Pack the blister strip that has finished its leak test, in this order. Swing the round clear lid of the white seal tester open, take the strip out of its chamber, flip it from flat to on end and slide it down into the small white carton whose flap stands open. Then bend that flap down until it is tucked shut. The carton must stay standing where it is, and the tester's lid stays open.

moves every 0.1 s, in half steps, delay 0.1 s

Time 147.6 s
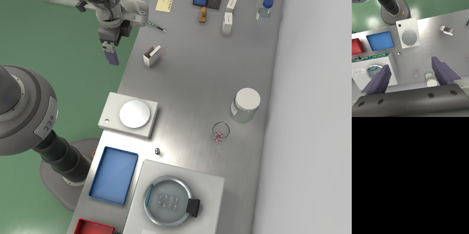C568 R463700386500600500523500597094e391601368

hold
R501504492
R503512479499500496500
R507526457499500493500
R509538434497500487500
R514554409497500484500
R516566391496500480500
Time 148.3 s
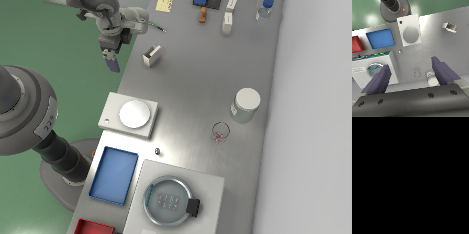C568 R464704380504600499523500597094e391601367

R520574377494500478500
R521578371493500477500
R521580368492500475500
R519582370493500474500
R519586372495500476500
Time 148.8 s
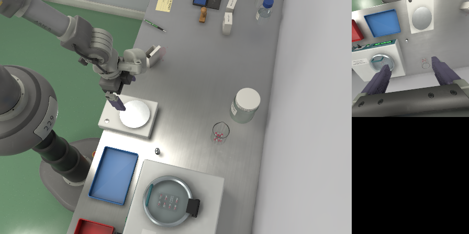C568 R469721352521598495523500597094e398604359

R519590375495500476500
R520594377493500477500
R519598381493500477500
R517600382494500478500
R517600385494500478500
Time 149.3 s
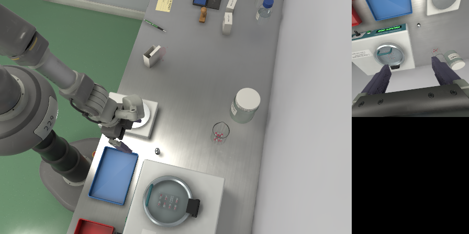C568 R473741325537592491523500597094e412615338

R518600386496500477500
R518598389496500477500
R516592399496500480500
R512580410496500483500
R512562431497500484500
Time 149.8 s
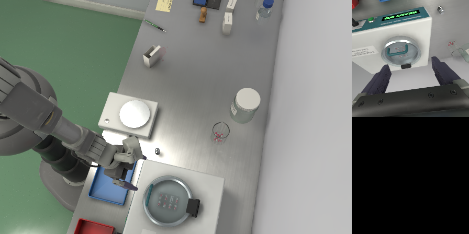C568 R476762301550586488522500597094e418635312

R509544450
R505526469499500493500
R503512485
hold
hold
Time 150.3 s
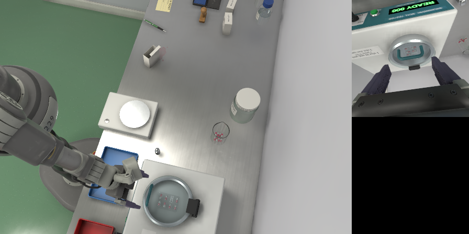C568 R478770293555582488522500597094e417642304

R501502502
R508514501499502498500
R516530500
R527548498
R536558496
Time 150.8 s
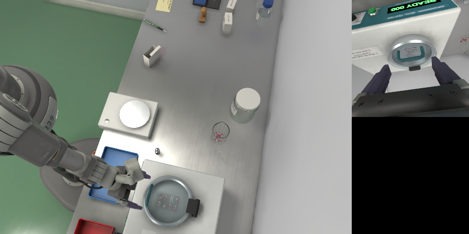C568 R480775292556582487523500597094e420647304

R534554494
R527542495
R514524498
hold
hold
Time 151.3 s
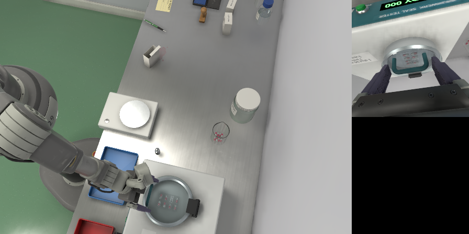C568 R486783291556582487523500597094e424655303

R500500500500500500481
hold
hold
R500498500
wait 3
R500498500500502500495
hold
hold
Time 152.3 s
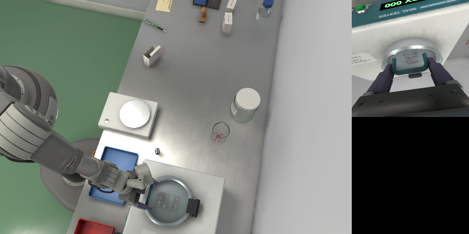C568 R486783291556582487523500597079e425655303

hold
R503484500500500500500
R509466498
R517438496500500503500
R527418495500500503500
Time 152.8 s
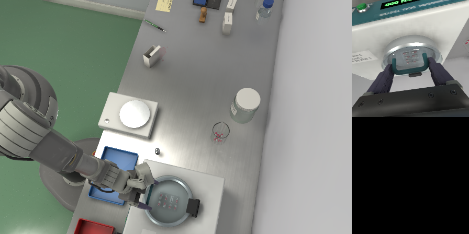C568 R486780291555583487523500597079e424654304

R540408492500500503500
R552406490500500503500
R563410485
R573416484498500501500
R584426481498500501500
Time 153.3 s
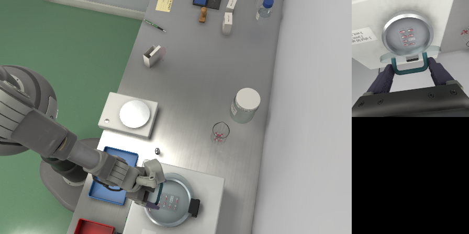C568 R494761289551585488523500597079e421641309

R591434480500500503500
R597446477500500503500
R601456476498500504500
R605468475
R608480475498500504500
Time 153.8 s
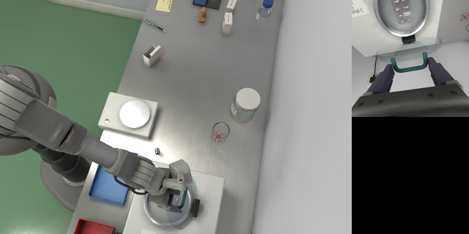C568 R515747284547588489523499597079e425643313

R608492475
R601502476498500504500
R581508480
R558510487498500501515
R530508492
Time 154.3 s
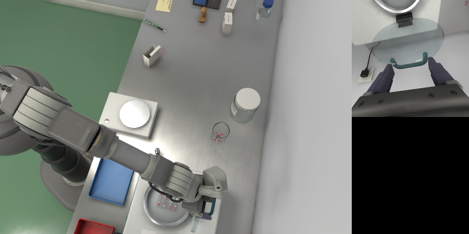C568 R534745280544589490523500597078e436660315

R513506497
hold
hold
hold
R497484500
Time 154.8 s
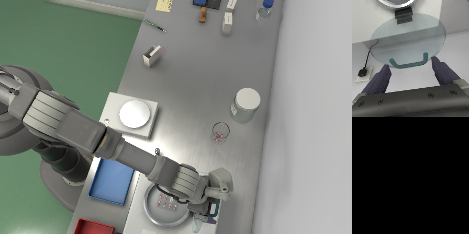C568 R536746279544589489523500597094e437662315

R491468502
R472450508
R450444512
R419458520
R395486525500500500496
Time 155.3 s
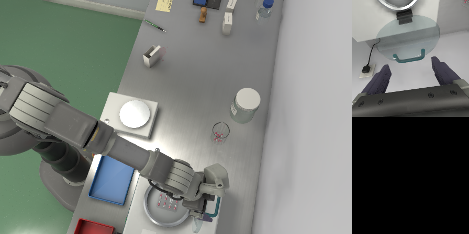C568 R531738281545589489523500597094e433654315

R389526527
R397560525499500498491
R415588521500500497500
R428604517500500494495
R434612515500500494500
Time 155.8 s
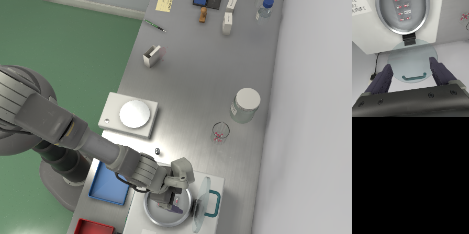C568 R508750286547587488524500597080e423640313

R437612515499500493495
R437612515
R438610514498500494497
R442602513498500494500
R448590513
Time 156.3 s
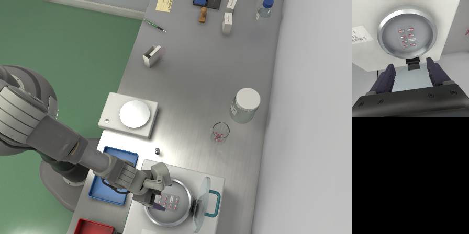C568 R496772289551585487523500597072e425647309

R461568510499500496500
R472548508
R484526503
R491512502500500500497
R496504501500500500497
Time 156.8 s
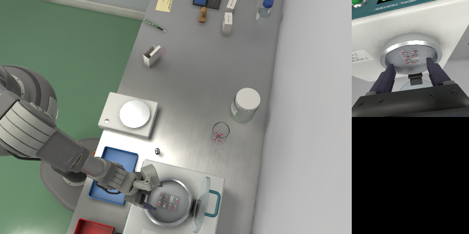C568 R489784290553584487523501597072e427657305

R498500501500500500497
R500498500500500500497
hold
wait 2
R508514501
R517528498
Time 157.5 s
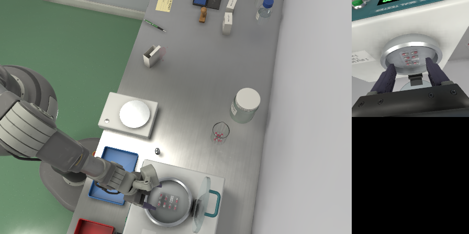C568 R489784291553584487523501597069e427657305

R530544495503498500500
R535550491
R528546492
R517534496
R507518499
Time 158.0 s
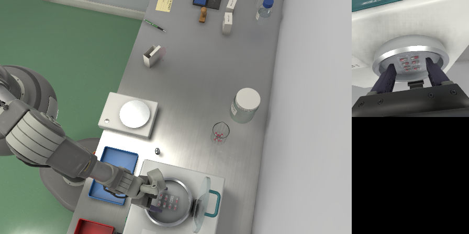C568 R494793289553584488523499597069e429666303

hold
hold
R500504500500500500500
hold
R500504500500500500485
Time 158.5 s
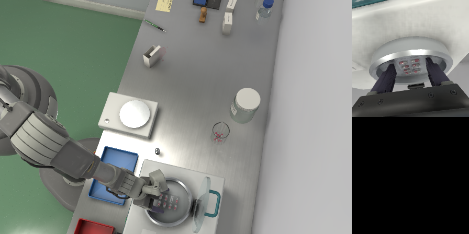C568 R495795289553584488523500597069e430668304

hold
hold
hold
hold
hold
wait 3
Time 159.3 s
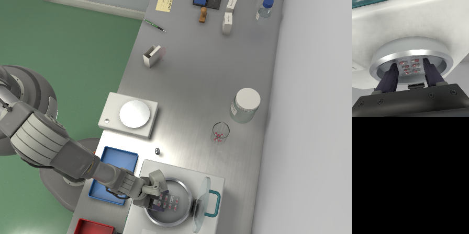C568 R495795289553584488523500597056e430668304

R498504501501500502496
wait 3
R500488500
R498470501
R496444501
R490428504
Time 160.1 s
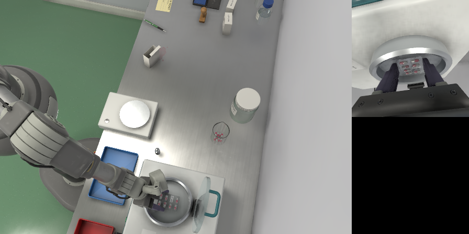C568 R496793289553584488523500597056e430667304

R489430502
R491446502
R494470502500500500500
hold
R500496500
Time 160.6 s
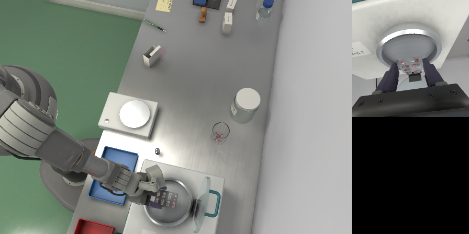C568 R494781290553584488523500597056e426655305

hold
hold
R495492512497498500500
R492484528494494500500
R486472554490490501500
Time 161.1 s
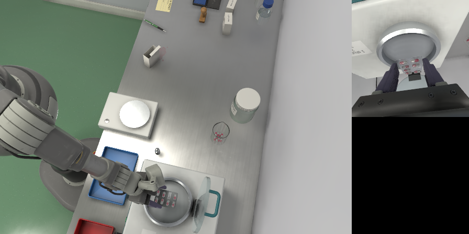C568 R493780290553584488522500598056e426655306

R482462574487484500500
R477450599482478500500
R473446619477472501500
R473450634469464501500
R475462643462458501500
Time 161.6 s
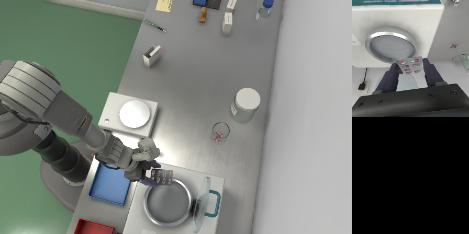C568 R488769312556582485504515599056e433640328

R477476644457452503500
R478484643453450504500
R481488640450448503500
R481490640449448505500
R481492640447450506500
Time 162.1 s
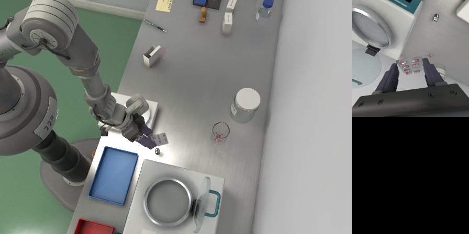C568 R484766343560577480468547583055e438637367

R483492639448452508500
R483494639447452509500
R483496639447452509500
R483500642447454509500
R484504641445456510500
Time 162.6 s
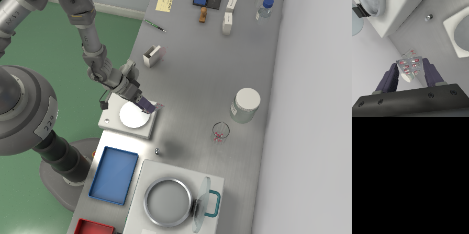C568 R481764373564572473441569542055e426642409

R484508641444456512500
R484512638445456513500
R486516634446460515500
R485518627449462515500
R488520630451462513500
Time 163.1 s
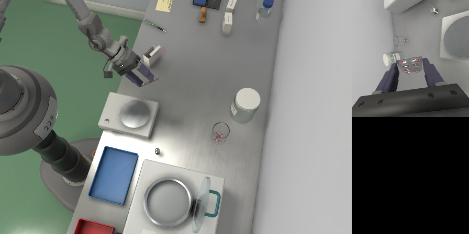C568 R478767399566567466428570497055e400656439

R488518630452462515500e281730562
R489518631449462515500e333710518
R489520631446464517500e396662490
R489524631445464519500
R487526635443464520500
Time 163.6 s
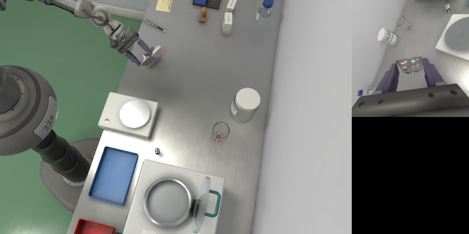C568 R475772430569560459428547449055e357705452

R486524634442466521500
R488524630445468521500e524552488
R494530616450472522500e543540489
R505542594460476518500
R514548568472484514500e572524491
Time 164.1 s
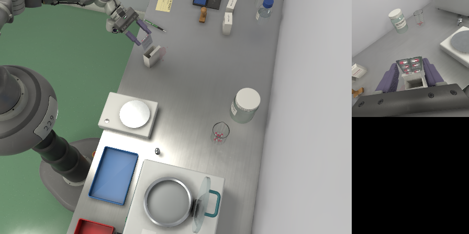C568 R473777455570554453438513423055e359715449

R517544544482490510500e566516491
R514532525492494507500e549508495
hold
R503506503
R500500500500500500500
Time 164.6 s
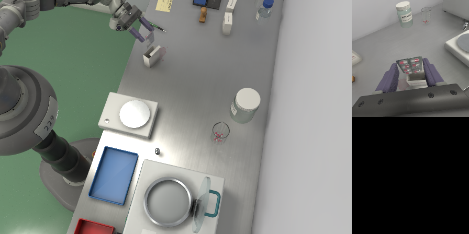C568 R475785464570552451442501418055e371719448

hold
hold
hold
R502512496500502500500
R501528492500504500500
R502546487501506502500e529514491
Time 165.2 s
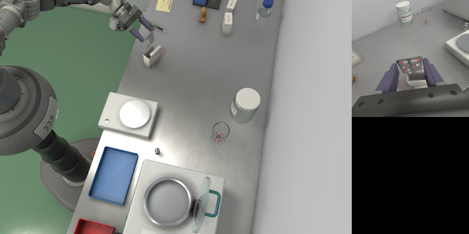C568 R475785463570552451442501418055e372719447

R502554487501506502500e535518488
R501556492e539518487
R500554494e538522486
R500552497
R499550498
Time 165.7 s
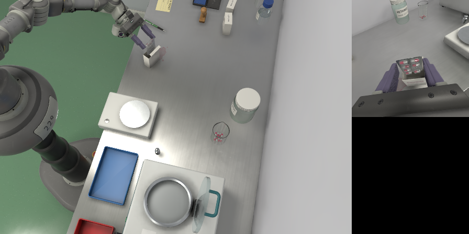C568 R476797461568553449439501421055e381725444

R500546500
R500538500e535518483
R500524500e526510488
R500510500500500500510e515502495
R500502500500500500508e504502499
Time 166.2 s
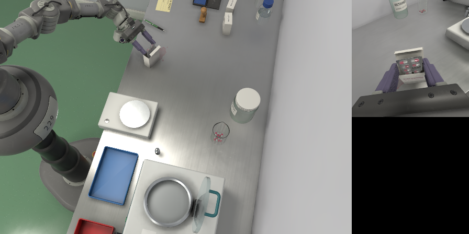C568 R476805461568553449439501421055e386728440

hold
R500498500
hold
hold
hold
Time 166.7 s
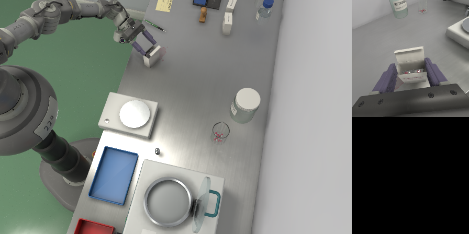C568 R476805461568553449439501421063e387729440

hold
R500490500499498496488
R498480501495496491460
R495464504491492484500
R494452502486490478470e457498511
